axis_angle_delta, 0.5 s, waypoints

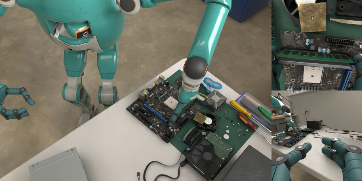R 528 -45 181, 23 97 -9, 97 -23 0, 20, tips 0 -19 146, 12 18 146, -12 18 147. L 387 474 21, 2 -1 -100, 82 -58 2, 126, tips 0 83 141, 12 -85 141, -12 -72 147. Camera 930 336 835, -61 -5 -79, -9 100 0

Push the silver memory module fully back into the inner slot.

right position: 0.0 0.1 0.0; gripper: 2.0; thumb: 0.0 0.0 0.0; index: 0.0 0.0 0.0; middle: 0.0 0.0 0.0
left position: -0.1 0.0 -0.2; rotation: 0.06 0.47 0.88 0.6; thumb: 0.0 1.1 -0.9; index: 0.0 -1.0 -0.8; middle: 0.0 -2.5 -1.7
